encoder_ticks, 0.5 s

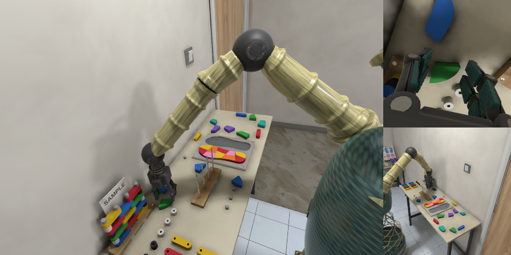R joints 136 -14 31 92 -17 -45 107, 709 165 49, -1 -1 -100, -89 -45 1, 61. Torso joints 515. Base. Camera 209 487 730, 57 -63 -53, -79 -61 -12
3591,1889,2399,3094,1849,1534,3270,61,515,0,0,2048

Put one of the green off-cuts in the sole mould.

3578,1884,2394,3094,1844,1549,3276,42,514,0,0,2048
